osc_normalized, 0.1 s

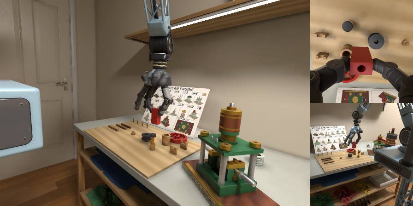R 625 87 970, 0 4 -100, -1 100 4, 29, tips 0 -28 175, 30 95 176, 0 25 177, -30 99 175. Camera 132 -349 1096, 73 66 -15, 68 -74 5

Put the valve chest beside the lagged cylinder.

[-0.058, -0.162, 0.058, 0.001, 0.000, -0.112, 0.82, 0.000, 0.000, 0.000, 0.000, 0.000, 0.000, 0.000, 0.000, 0.000, 0.000, 0.000, 0.000]
